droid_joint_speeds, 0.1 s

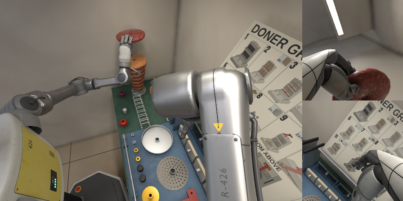R joints 89 59 -43 95 -107 100 -130, 620 -170 511, 0 0 -100, 100 0 0, 104, tips 9 -10 133, 25 112 135, 7 113 135, -11 113 131. L joints 31 52 -26 97 -73 -79 81, 663 482 495, 54 83 13, 1 15 -99, 13, tips 16 -34 133, 25 -64 136, 6 -63 135, -11 -63 131. Torso joints 689. Base. Camera 400 -318 899, 28 60 -75, 88 -46 -4

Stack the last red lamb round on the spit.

[0.00, 0.00, 0.00, 0.00, 0.00, 0.00, 0.00, 0.00, 0.000, 0.000, 0.000, 0.000, 0.000, 0.000, 0.000, 0.000, 0.000, 0.000, 0.000, 0.000, -0.08, -0.04, -0.03, -0.05, -0.10, -0.04, 0.11, 1.00, 0.000, 0.000, 0.000, 0.000, 0.000, 0.000, 0.000, 0.000, 0.000, 0.000, 0.000, 0.000, 0.000, 0.000, 0.000, 0.00]
